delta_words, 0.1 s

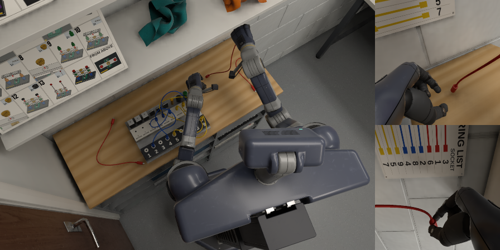R 243 1073 765, 42 60 69, -68 -29 67, 2, tips 15 35 124, 16 58 126, 7 45 62, -10 43 56, -22 41 51. L 86 1368 691, 38 87 32, 39 17 -91, 12, tips 15 -28 124, 15 -66 125, 7 -43 74, -10 -40 66, -22 -39 59. Base. Camera 1444, 1 95 32, 100 -1 0

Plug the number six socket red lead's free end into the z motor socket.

R left 1 up 2 tipaway 0 close 2t501509497i501491497m500500501r500500500l500500500 L left 1 down 6 away 1 tipaway 0t500500500i500500500m500500499r500500500l501499500 B500500500
